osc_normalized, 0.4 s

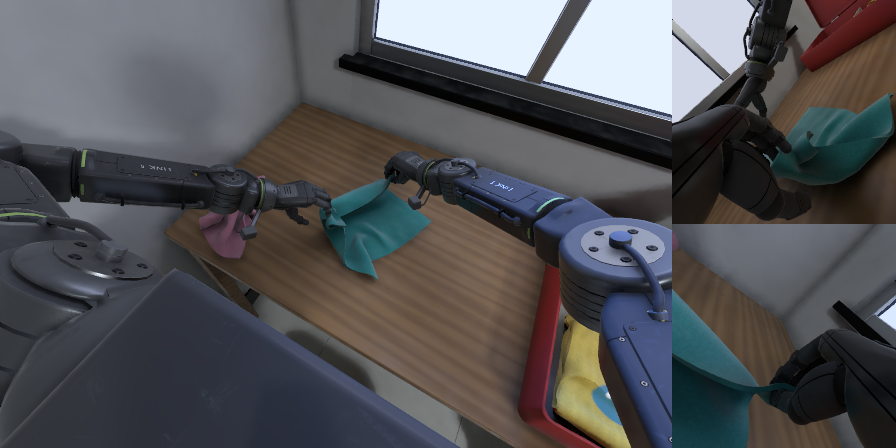R 617 169 72, 18 32 -93, 43 82 37, 0, tips 13 38 103, 18 48 105, 3 45 105, -11 42 102, -23 43 92. L 416 264 87, 27 -27 -92, -66 64 -38, 39, tips 12 -14 105, 18 -66 105, 3 -65 105, -11 -65 102, -23 -67 92. Base. Head 30 56. Camera 115 38 616, 48 28 -83, 50 -87 0

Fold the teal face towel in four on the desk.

[0.000, 0.000, 0.000, 0.000, 0.000, 0.000, 1.00, 0.000, 0.000, 0.000, 0.000, 0.000, 0.000, 0.000, 0.000, 0.000, 0.000, 0.000, 0.000, 0.000, 0.000, 0.000, -0.110, 0.018, 0.065, 0.002, -0.002, 0.419, 0.03, 0.000, 0.000, 0.000, 0.000, 0.008, 0.000, 0.000, 0.000, 0.000, 0.000, 0.000, 0.000, 0.000, 0.000, 0.000, 0.000, 0.000, 0.000, 0.000, 0.000]
